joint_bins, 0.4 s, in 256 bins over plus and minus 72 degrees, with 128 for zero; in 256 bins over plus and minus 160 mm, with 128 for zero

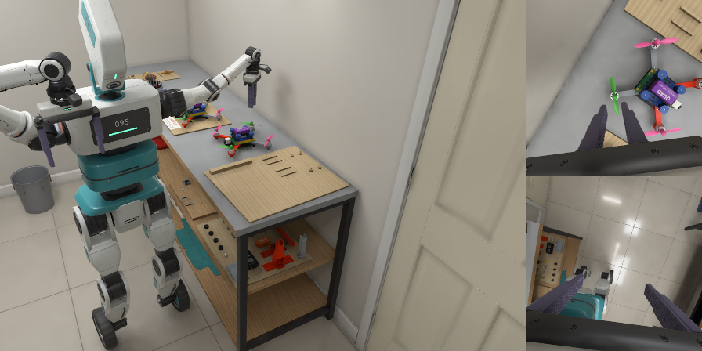R joints 155 42 -113 106 -39 102 -121, 318 -194 403, 0 0 -100, 0 -100 0, 128. L joints -66 52 126 48 -142 115 -62, -163 772 164, 0 0 -100, 57 -82 0, 30. Torso joints 395. Base. Camera 1459 -402 1020, -66 52 -54, 60 80 3

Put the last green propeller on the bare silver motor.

done
